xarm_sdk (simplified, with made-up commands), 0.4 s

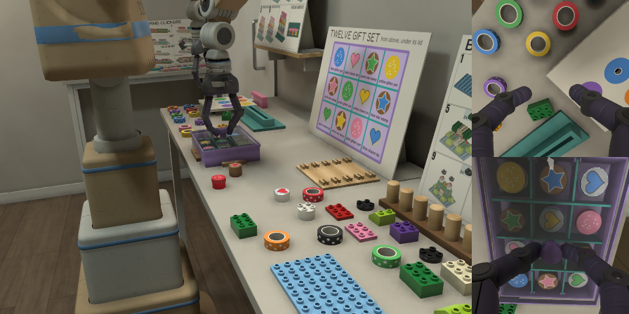R 270 -103 63, 0 0 -100, -100 -1 0, 16, tips 0 -16 145, 0 17 146. L 307 329 121, 0 0 -100, 66 75 0, 38, tips 0 27 146, 0 -27 147. Base. Camera 37 -1151 363, 23 92 -33, 96 -26 -5
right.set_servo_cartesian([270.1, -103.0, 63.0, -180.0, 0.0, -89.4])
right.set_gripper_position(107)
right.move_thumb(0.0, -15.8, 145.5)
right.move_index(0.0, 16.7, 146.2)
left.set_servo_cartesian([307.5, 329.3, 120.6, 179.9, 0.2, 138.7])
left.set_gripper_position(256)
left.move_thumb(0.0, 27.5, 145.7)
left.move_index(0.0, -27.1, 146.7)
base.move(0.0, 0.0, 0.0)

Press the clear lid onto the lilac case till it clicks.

right.set_servo_cartesian([270.6, -103.4, 55.9, -179.9, 0.0, -89.4])
right.set_gripper_position(10)
right.move_thumb(0.0, -0.8, 138.8)
right.move_index(0.0, -6.7, 135.8)
left.set_servo_cartesian([307.4, 329.2, 120.6, 179.9, 0.2, 138.7])
left.set_gripper_position(257)
left.move_thumb(0.0, 26.8, 145.7)
left.move_index(0.0, -27.2, 146.6)
